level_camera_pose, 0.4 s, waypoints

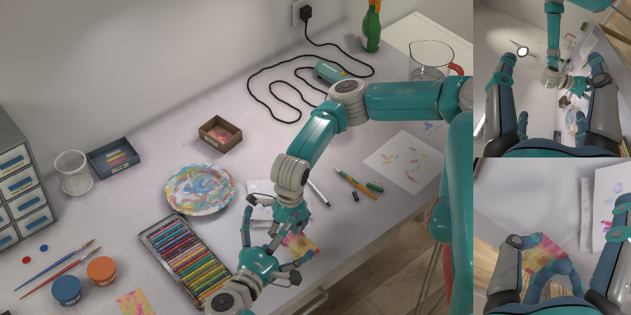R 48 1347 1026, -1 100 -1, 83 1 56, 47, tips 0 -28 124, 98 0 107, 0 32 124, 17 0 79. L 19 1109 846, 46 7 88, 79 42 -44, 126, tips 0 73 123, 73 0 123, 0 -73 123, -73 0 123. Camera 1403, -4 72 69, 100 6 0
R512837506499600499583501556047t500500500i500500500m500500500r500500500 L505777462546507588579542456126t500500500i500500500m500500500r500500500

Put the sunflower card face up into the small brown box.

R498820540472595515576513564032t500504499i501500499m500494499
